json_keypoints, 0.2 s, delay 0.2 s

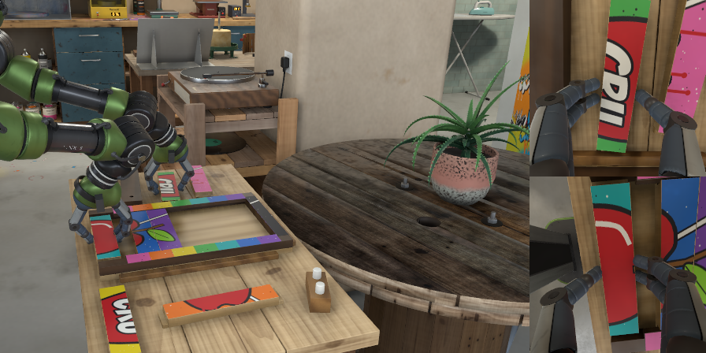R 243 -27 811, 6 28 -96, 100 -1 6, 39, tips 0 -28 144, 12 28 147, -12 28 146. L 430 231 800, 0 28 -96, 100 -9 -3, 47, tips 0 32 146, 12 -32 147, -12 -32 147. Base. Camera 172 -1131 1356, 34 87 -36, 94 -35 3
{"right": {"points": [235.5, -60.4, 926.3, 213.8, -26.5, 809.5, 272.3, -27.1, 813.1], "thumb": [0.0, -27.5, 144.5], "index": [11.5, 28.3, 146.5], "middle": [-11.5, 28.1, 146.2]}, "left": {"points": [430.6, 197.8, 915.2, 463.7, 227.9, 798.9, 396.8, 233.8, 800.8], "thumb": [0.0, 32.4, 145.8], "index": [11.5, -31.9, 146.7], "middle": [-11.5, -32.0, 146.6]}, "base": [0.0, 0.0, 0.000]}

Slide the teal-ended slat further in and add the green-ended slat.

{"right": {"points": [220.8, -53.6, 932.1, 207.3, -27.0, 811.1, 273.8, -23.2, 823.4], "thumb": [0.0, -32.4, 144.5], "index": [11.5, 34.0, 146.6], "middle": [-11.5, 33.7, 146.3]}, "left": {"points": [430.9, 198.0, 915.1, 453.8, 229.0, 799.0, 407.1, 233.1, 800.4], "thumb": [0.0, 29.3, 145.9], "index": [11.5, -27.5, 146.7], "middle": [-11.5, -29.1, 146.6]}, "base": [0.1, 0.0, 0.000]}
